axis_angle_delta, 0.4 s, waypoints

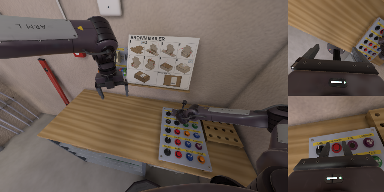R 548 -365 108, 63 -33 -71, -45 -89 0, 40. L 513 65 400, 0 0 -100, 0 -100 0, 110. Base. Camera 138 -17 734, 71 -13 -69, -18 -98 0

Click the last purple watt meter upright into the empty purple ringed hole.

right position: 0.2 -14.7 2.3; rotation: 0.05 0.04 -1.00 5.5
left position: 0.0 0.0 0.0; rotation: 0.02 0.99 0.11 0.1
